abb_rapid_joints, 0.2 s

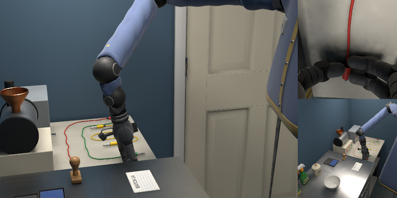R joints 89 45 -122 110 -66 -3 -131, 579 -298 7, -20 -5 -98, 25 -97 -1, 5, tips 0 -16 159, 15 10 159, -15 13 161. Torso joints 848. Base. Camera 486 1128 710, 2 -95 -31, -100 -2 -1
MoveAbsJ [88.7,44.5,-122.4,110.3,-66.4,-3.0,-130.9], vmax, fine, tool0;
g_MoveTo 4.8;
Set_thumb [0.0,-15.7,158.6];
Set_index [15.2,10.0,159.1];
Set_middle [-15.2,13.0,160.8];
Set_torso [848.2];
Set_base [0.0,0.0,0.0];

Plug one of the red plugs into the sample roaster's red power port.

MoveAbsJ [89.2,44.7,-122.2,110.8,-66.8,-2.7,-130.7], vmax, fine, tool0;
g_MoveTo 0.0;
Set_thumb [0.0,-8.8,154.6];
Set_index [15.2,6.7,157.4];
Set_middle [-15.2,5.0,156.8];
Set_base [0.1,0.1,0.0];
